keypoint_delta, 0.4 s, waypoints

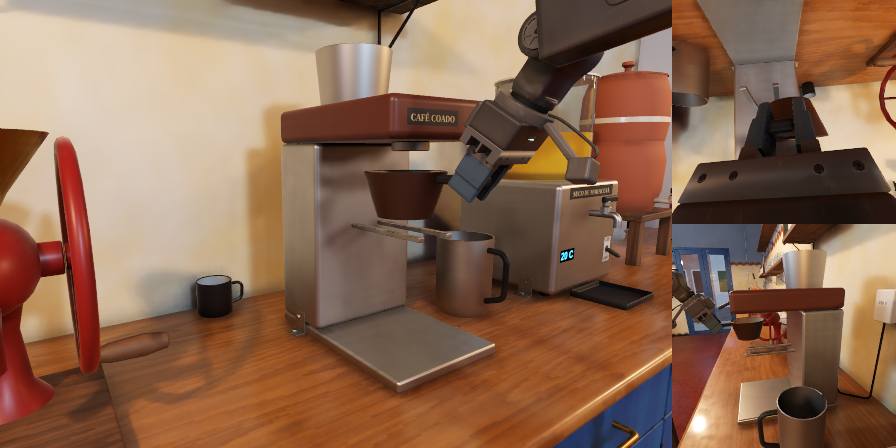R 173 43 550, -40 82 40, -71 -1 -70, 22. Camera 333, 0 16 99, 100 1 0

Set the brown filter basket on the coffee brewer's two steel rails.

R514497515504498500531499535
